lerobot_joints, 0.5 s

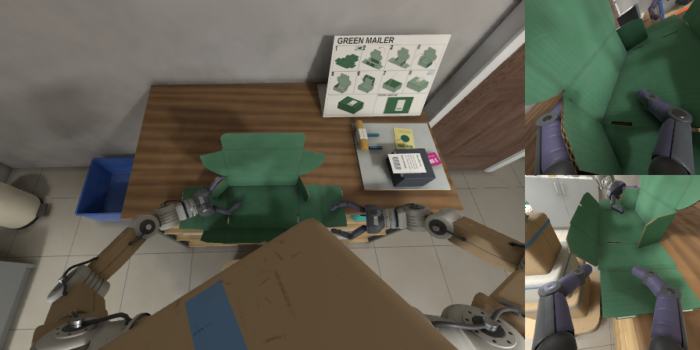R joints 46 69 -88 98 -18 39 124, 310 -230 36, 11 90 -41, 99 -12 0, 60, tips 0 -39 146, 0 38 146. L joints 19 40 -45 89 -24 17 92, 420 105 33, 43 -87 -23, -84 -29 -47, 80, tips 0 45 145, 0 -52 146. Torso joints 494. Base. Camera 118 21 810, 42 -2 -91, -3 -100 0
{"right_j1.pos": 46.1, "right_j2.pos": 69.4, "right_j3.pos": -87.5, "right_j4.pos": 97.6, "right_j5.pos": -17.8, "right_j6.pos": 38.5, "right_j7.pos": 124.3, "right_grip.pos": 48, "right_thumb_x.pos": 0.0, "right_thumb_y.pos": -38.9, "right_thumb_z.pos": 146.1, "right_index_x.pos": 0.0, "right_index_y.pos": 37.7, "right_index_z.pos": 146.5, "left_j1.pos": 18.8, "left_j2.pos": 39.6, "left_j3.pos": -45.2, "left_j4.pos": 89.3, "left_j5.pos": -24.1, "left_j6.pos": 17.3, "left_j7.pos": 91.9, "left_grip.pos": 63, "left_thumb_x.pos": 0.0, "left_thumb_y.pos": 45.0, "left_thumb_z.pos": 145.3, "left_index_x.pos": 0.0, "left_index_y.pos": -51.7, "left_index_z.pos": 146.0, "t1.pos": 493.6, "forward.pos": 0.0, "left.pos": 0.0, "turn_left.pos": 0.0}

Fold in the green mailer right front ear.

{"right_j1.pos": 40.8, "right_j2.pos": 70.3, "right_j3.pos": -89.1, "right_j4.pos": 109.7, "right_j5.pos": -4.5, "right_j6.pos": 21.9, "right_j7.pos": 131.0, "right_grip.pos": 47, "right_thumb_x.pos": 0.0, "right_thumb_y.pos": -38.8, "right_thumb_z.pos": 146.1, "right_index_x.pos": 0.0, "right_index_y.pos": 37.8, "right_index_z.pos": 146.7, "left_j1.pos": 18.1, "left_j2.pos": 38.9, "left_j3.pos": -45.9, "left_j4.pos": 88.6, "left_j5.pos": -22.3, "left_j6.pos": 15.9, "left_j7.pos": 88.7, "left_grip.pos": 65, "left_thumb_x.pos": 0.0, "left_thumb_y.pos": 49.8, "left_thumb_z.pos": 145.9, "left_index_x.pos": 0.0, "left_index_y.pos": -48.0, "left_index_z.pos": 146.9, "t1.pos": 491.6, "forward.pos": 0.0, "left.pos": 0.0, "turn_left.pos": 0.0}
